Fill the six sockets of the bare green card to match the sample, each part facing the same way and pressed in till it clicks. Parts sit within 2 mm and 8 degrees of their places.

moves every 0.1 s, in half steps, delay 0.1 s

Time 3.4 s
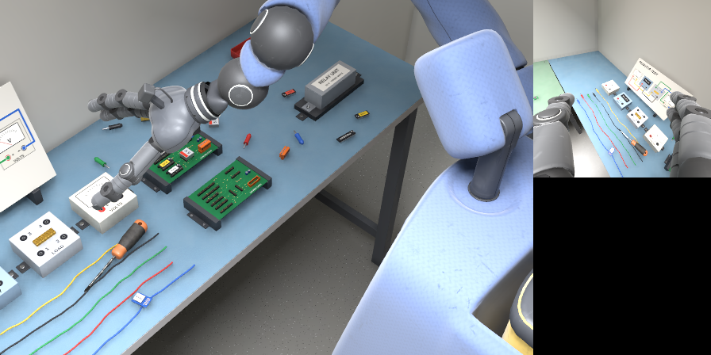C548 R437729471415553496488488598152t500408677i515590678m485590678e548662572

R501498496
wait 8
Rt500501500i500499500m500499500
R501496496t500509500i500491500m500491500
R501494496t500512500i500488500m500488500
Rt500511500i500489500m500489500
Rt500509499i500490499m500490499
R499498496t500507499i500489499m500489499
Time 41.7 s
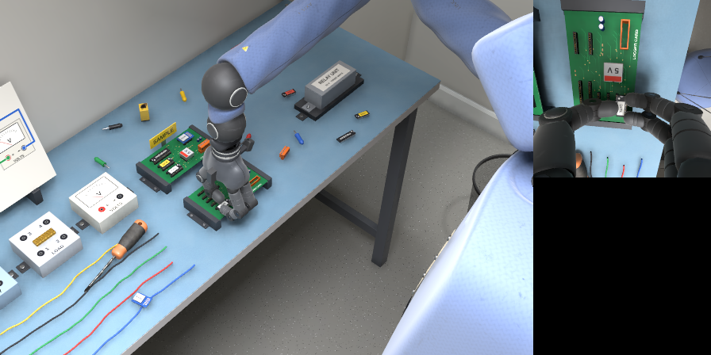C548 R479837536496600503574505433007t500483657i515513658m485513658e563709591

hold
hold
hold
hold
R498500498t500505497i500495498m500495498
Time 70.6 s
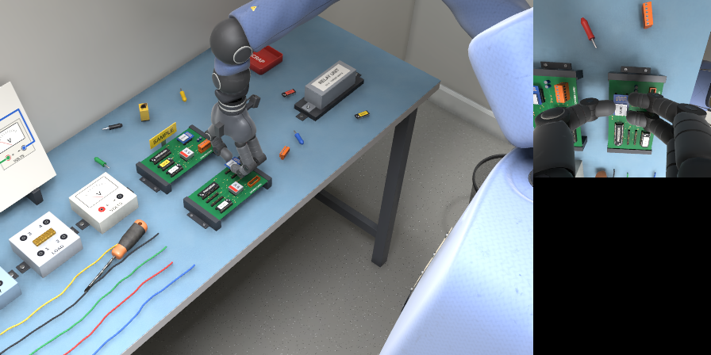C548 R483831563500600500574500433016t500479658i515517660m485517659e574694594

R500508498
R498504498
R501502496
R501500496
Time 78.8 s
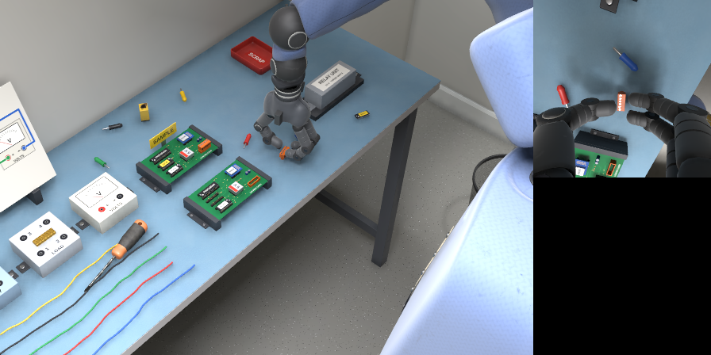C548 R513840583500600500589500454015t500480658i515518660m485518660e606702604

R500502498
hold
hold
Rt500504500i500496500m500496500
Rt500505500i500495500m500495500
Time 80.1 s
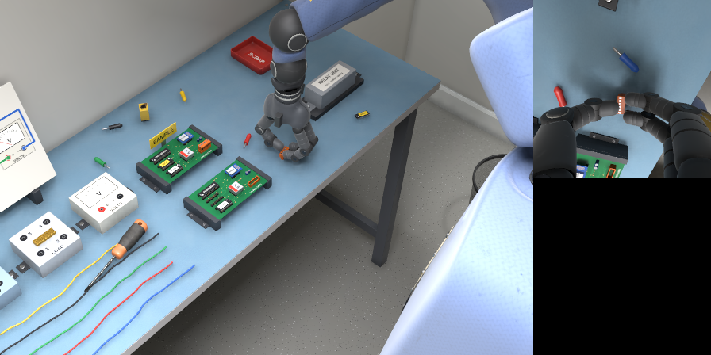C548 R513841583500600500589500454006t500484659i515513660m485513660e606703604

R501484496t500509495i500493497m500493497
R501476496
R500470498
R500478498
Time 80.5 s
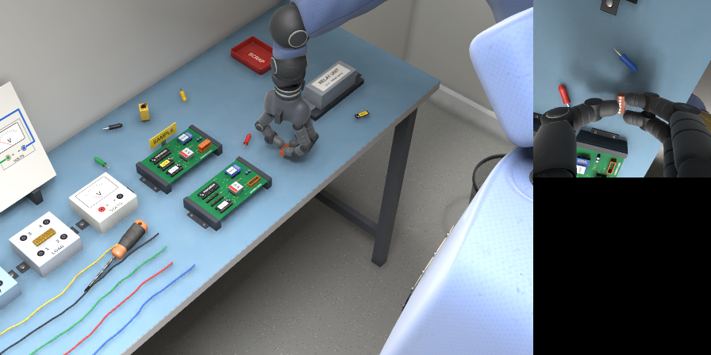C548 R513837583500600500589500454006t500484659i515513660m485513660e607702604

hold
hold
hold
R499478494502500502500
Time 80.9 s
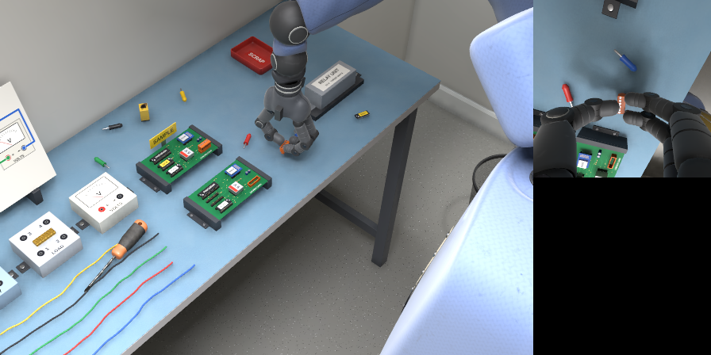C548 R513836583500600500589500454006t500484659i515512660m485512660e608700604

R499458492503500508500
R496444485503502523500
R495440477503504537500e606500506
R490442468502506545500
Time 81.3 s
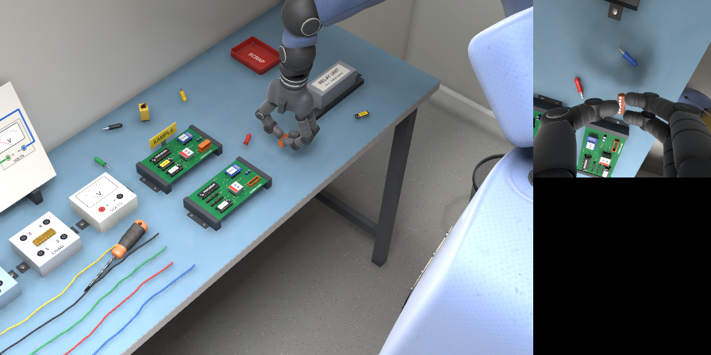C548 R512827581488599502587511453006t500484659i515512660m485512660e615698604

R481448457500510546500
R466458439493514535500
R450466421488518519500
R444486418488518496500e421510504
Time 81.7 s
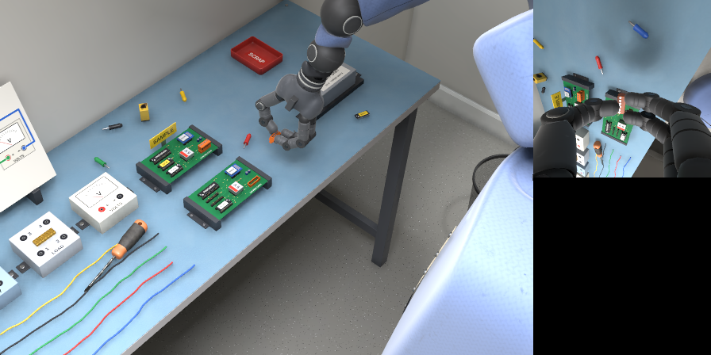C548 R506817571462592503577533445006t500484659i515512660m485512660e634701605

R449506427493516479500e375508500
R461522444498512466500e346514490
R473528460503510458500e345524484
R483530474504508466500e374524480
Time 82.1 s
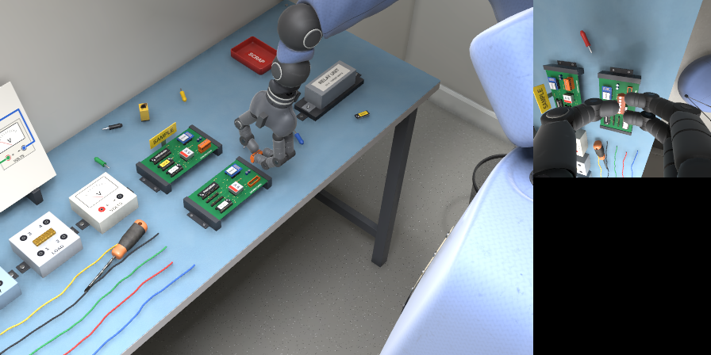C548 R496820558479598502575518436006t500484659i515512660m485512660e609703604

R492530483505504476500e410502480
R499524492e449488485
R501518496502500496500e479486493
R502514498e490498497
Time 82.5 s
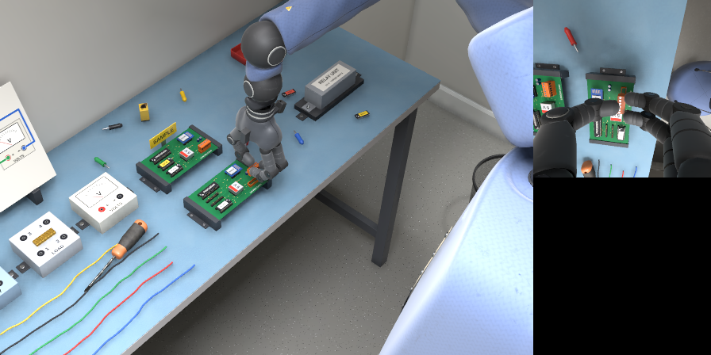C548 R495827555494600505575508434006t500484659i515512660m485512660e588703600

R500512498
R498510498
R500508498
R500504498
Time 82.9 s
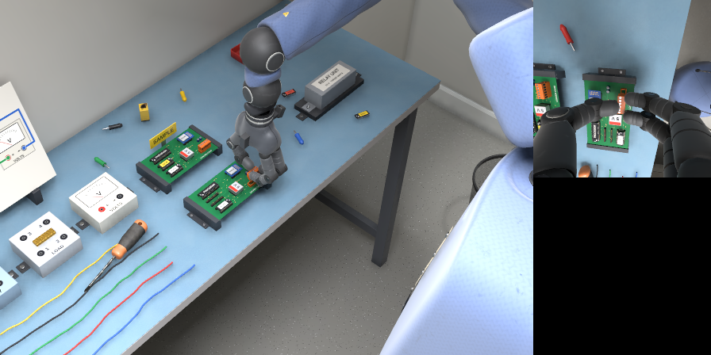C548 R495829555494600506575508434006t500484659i515512660m485512660e587703600

R500504498
hold
R501500496
hold
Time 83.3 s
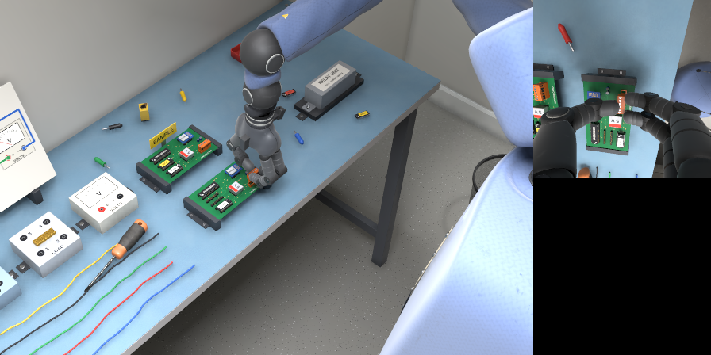C548 R495831555494600506575508434006t500484659i515512660m485512660e587704600

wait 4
R502500498
R502504498
R502506496t500510493i500494497m500494497
R501506496
R500504498
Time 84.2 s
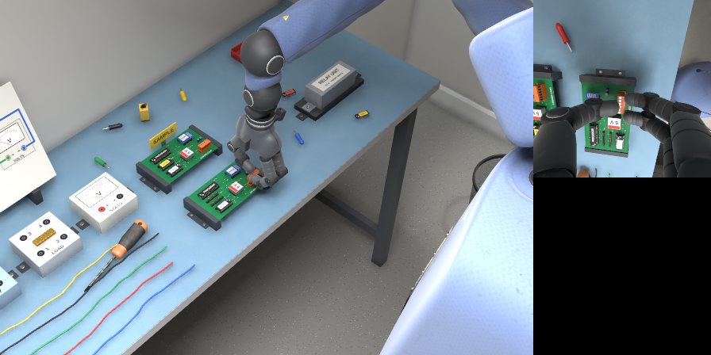C548 R495832555494600506575508434006t500484659i515513660m485513660e587706600

R500504498
R500504498
R500496498
R500496498
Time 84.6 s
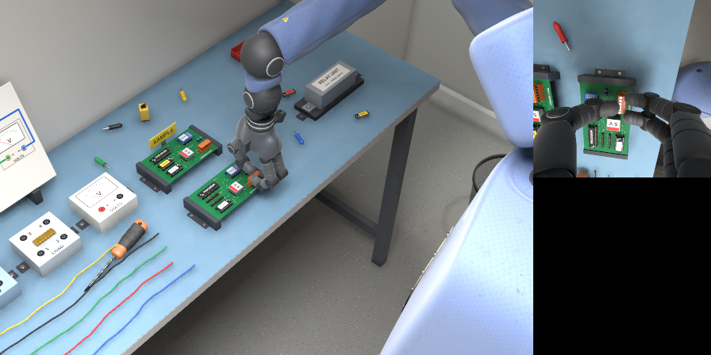C548 R495833555494600506575508434006t500485658i515513660m485513660e587706600

hold
hold
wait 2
R500506498
R500514498
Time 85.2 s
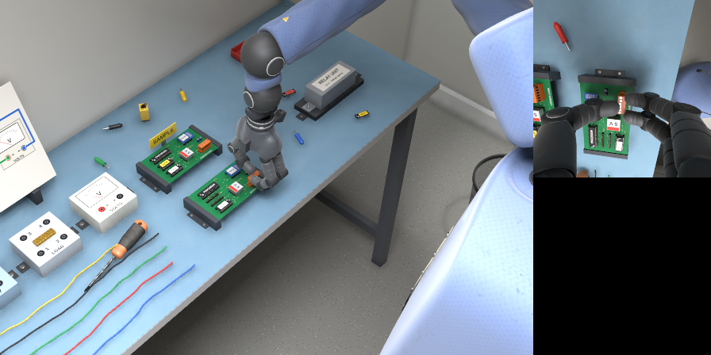C548 R495832555494600506575508434006t500485658i515513660m485513660e587706600

R502512498
R502510498502500500500
R500510500t500509495
hold
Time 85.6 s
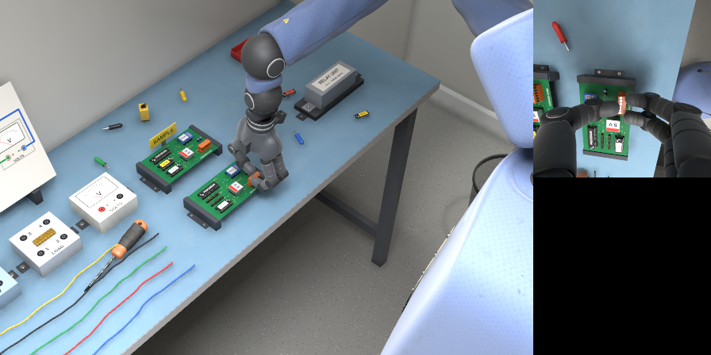C548 R495833555493600506575509434006t500485657i515513660m485513660e586707600

hold
R500514500t500510495i500491497m500492497
R500518500t500512494i500490496m500490496
R500516500t500511494i500489495m500489495
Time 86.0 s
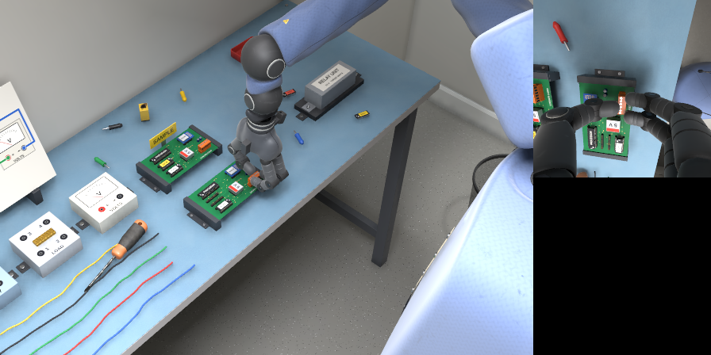C548 R495834555493600506575509434006t500485657i515514660m485514659e586707600

hold
hold
R500520500
R500524502
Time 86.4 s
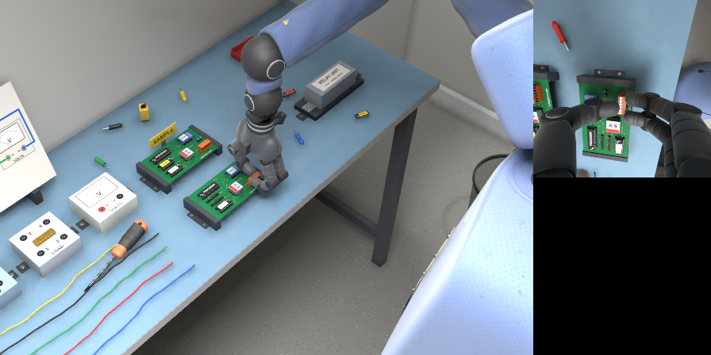C548 R495834555493600506575509434006t500485657i515513659m485513659e586707600

hold
hold
hold
R498508500t500511495i500491497m500491497
R496502499
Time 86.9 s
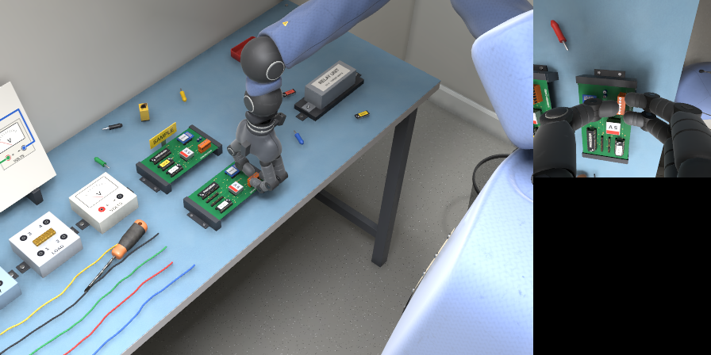C548 R495835555493600506575509434007t500484657i515513659m485513658e586708600

R496500499t500510495
Rt500509495i500491497m500491497
Rt500509495
hold
Rt500507497i500494498m500494498
R496500499t500502499i500498499m500498499
R496498499t500499500i500501500m500501500
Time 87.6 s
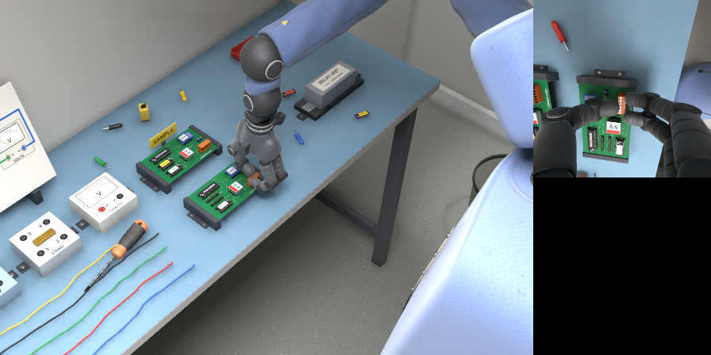C548 R495834555494600506575509434006t500485659i515513660m485513660e586707600

Rt500497500i500502500m500502500
Rt500495500i500503500m500503500
Rt500495500i500504500m500504500
R500496498500500502500
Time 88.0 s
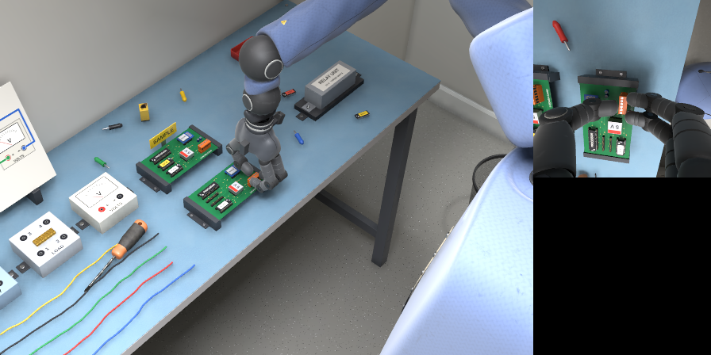C548 R495834556493600506575509434012t500482659i515516660m485516659e586707600

R504480499499504504500i500503500
R508462501497508510500i500501500
R515452508493516521500
R522452515492524531500e632506527
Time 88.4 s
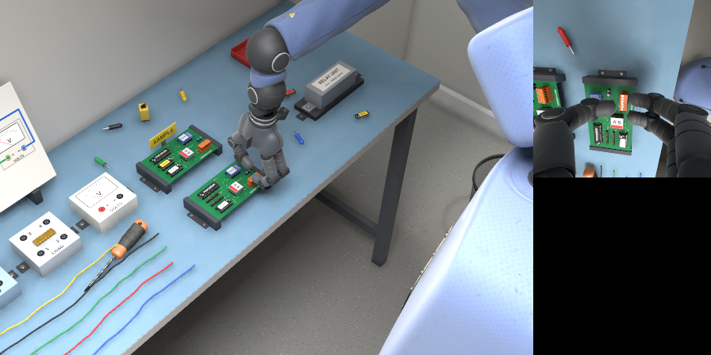C548 R496828557486599505569513429017t500479658i515519660m485519660e597706603

R530458520489528535500e648518523
R530468520487530537500e653532516
R527474522485532536500
R527476522483532534500
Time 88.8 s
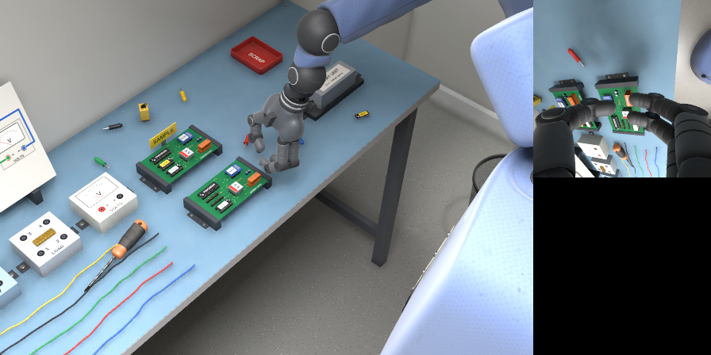C548 R501821561464593503550521416017t500479658i515519660m485519660e619709606

R529478522482534532500
R531482522480534532500
R533484524478534531500
R535486527476534529500
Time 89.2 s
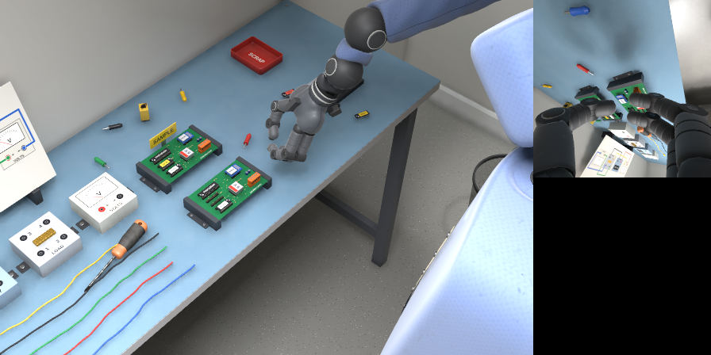C548 R506817566444583502522517404017t500479658i515519660m485519660e648717604

R535486527476534527500
R533488526475534523500
R535490527473536521500e593512468
R535490529471536518500
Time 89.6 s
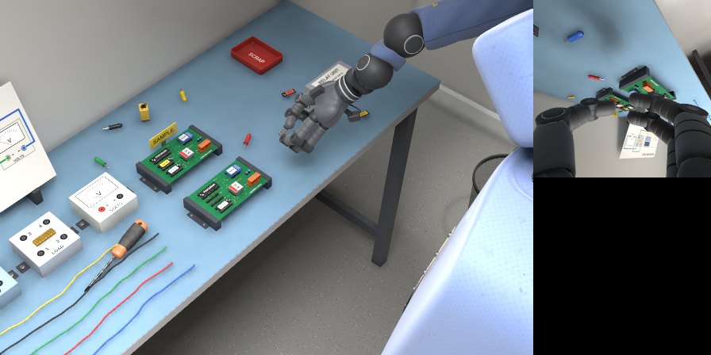C548 R514814573430572505490498400017t500479658i515519660m485519660e677724597

R537488529470538512500
R537490529471538508500
R534492531471538506500
R536494531471538506500
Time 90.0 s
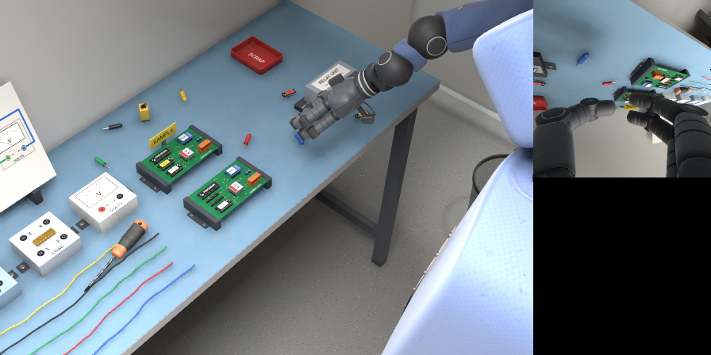C548 R521812580427568509467477408017t500479658i515519660m485519660e686724592

R537494529471536506500
R537494529469536506500
R534494531469538506500
R534496531471538506500
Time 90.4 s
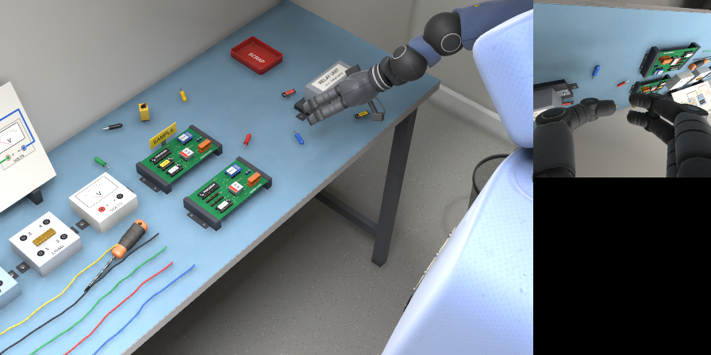C548 R530811588428568515443454432017t500479658i515519660m485519660e698724586

R537498529471538506500
R539500529471538506500
R536500531473538509500
R534500531473538509500
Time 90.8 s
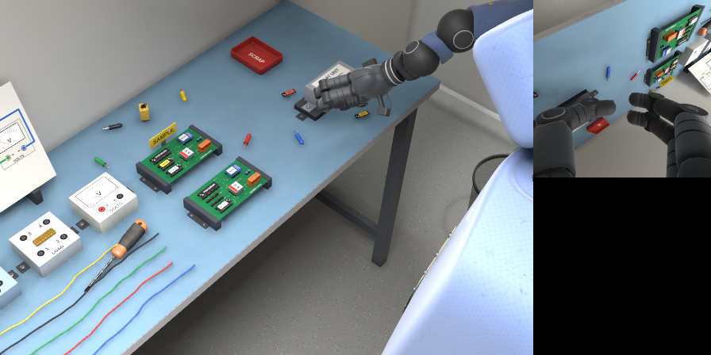C548 R537812594429568519432440459017t500479658i515519660m485519660e703724583

R536502531471538508500
R535502529471538506500
R535504529471538502500
R535506529470538496500
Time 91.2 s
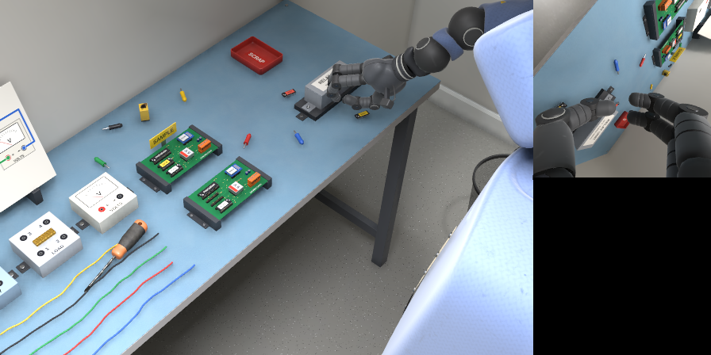C548 R545813601432569524428431493017t500479658i515519660m485519660e709724579

R531506528471538492500
R529506528471538490500
R529506528472538486500
R527506526474538483500
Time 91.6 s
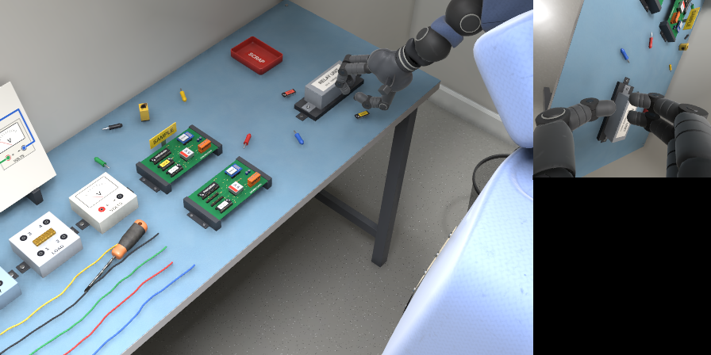C548 R552815608443578525428437530017t500479658i515519660m485519660e708723579

R525508525474536481500e451490532
R523512523475536479500e445488537
R521514523475536477500e436488540
R521518523475536475500
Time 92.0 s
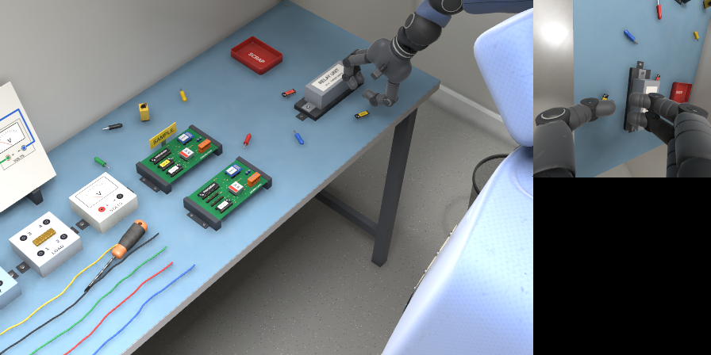C548 R558819614461589522433456560017t500479658i515519660m485519660e700721585

R519518523478534471500
R519524521478532469500
R516530518480530471500
R514536516483526474500
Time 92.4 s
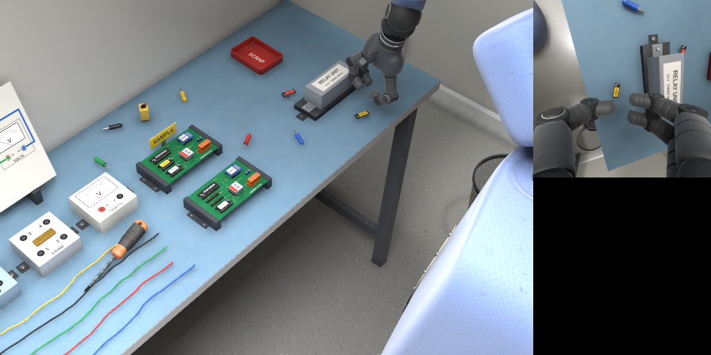C548 R564824619484598512445481581017t500479658i515519660m485519660e684720593

R509536509490518481500
R504528502495508489500
R502514498499502494500
hold
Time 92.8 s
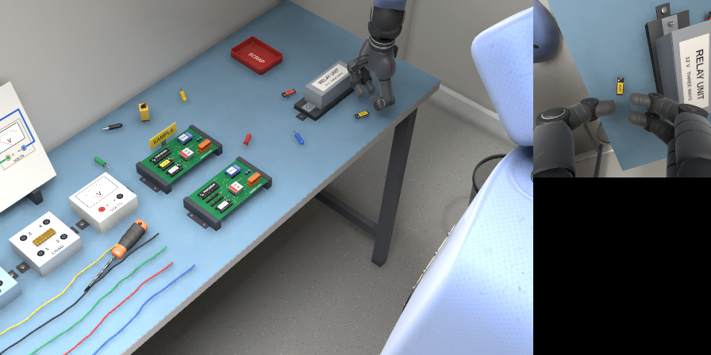C548 R566832622496600506453493588017t500479658i515519660m485519660e672721598

hold
hold
hold
hold
R491514493
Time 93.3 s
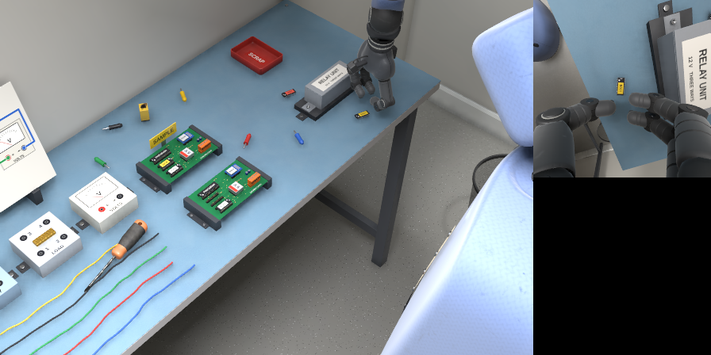C548 R565832621497600506452493588017t500479658i515519660m485519660e671721599

R483530488
R481538488e479506507
R485536490e481506506
R491528493
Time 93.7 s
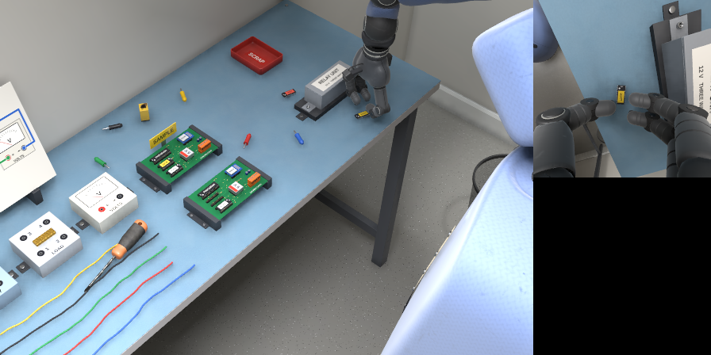C548 R563838620497600506452493588017t500479658i515519660m485519660e667722600

R497520496
R500510498
hold
hold
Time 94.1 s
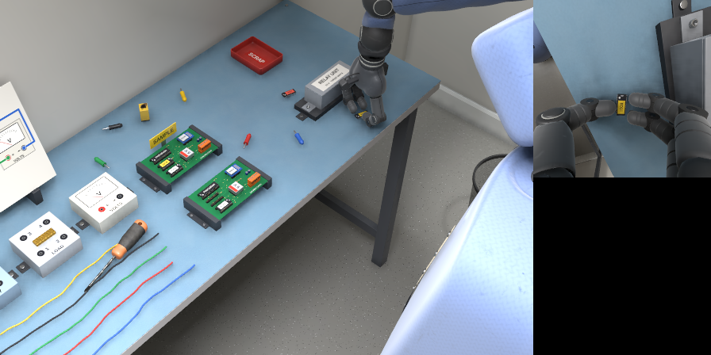C548 R562843619497600506452493588017t500479658i515519660m485519660e665724601

R501496496
hold
Rt500505500i500495500m500496500
hold
Rt500505500m500496500
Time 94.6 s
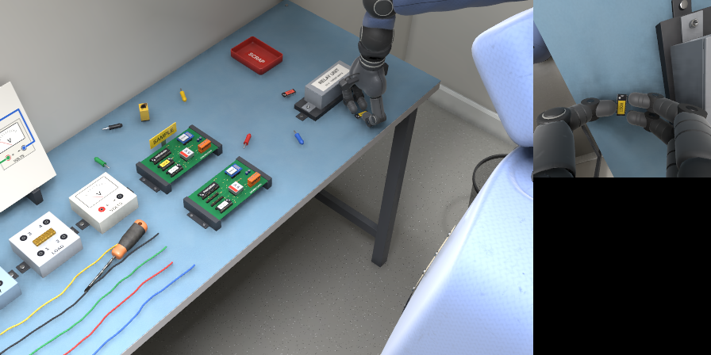C548 R562843619497600506452493588013t500481658i515517660m485517660e666724600

Rt500504500i500495500m500496500
Rt500503500i500495500m500496500
Rt500499500i500499500m500500501
Rt500502498i500498498m500498499
Rt500506495i500495496m500496497
Rt500508495i500494496m500494496
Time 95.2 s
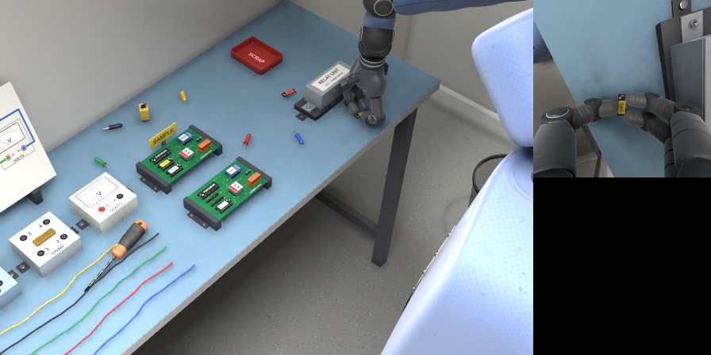C548 R562843619497600506452493588008t500484659i515514660m485514660e666724600

hold
R500492498t500509495i500493497m500493497
R500488498
R500480498
